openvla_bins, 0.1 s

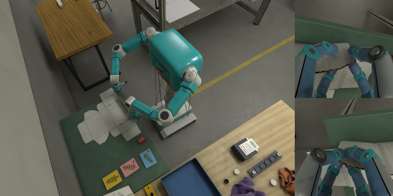R -269 -65 1632, -4 41 91, -41 83 -39, 1, tips 0 -7 122, 8 0 123, 0 7 123, -7 0 123. L -93 168 1476, 14 65 75, 99 -7 -12, 24, tips 0 17 123, 20 0 123, 0 -20 123, -20 0 123. Base. Camera 1396, -9 -51 -86

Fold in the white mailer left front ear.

128 128 128 128 128 128 0 128 128 128 128 128 128 128 128 128 128 128 128 128 128 128 128 128 128 32 128 127 128 127 128 128 128 129 128 129 128 128 128 128 128
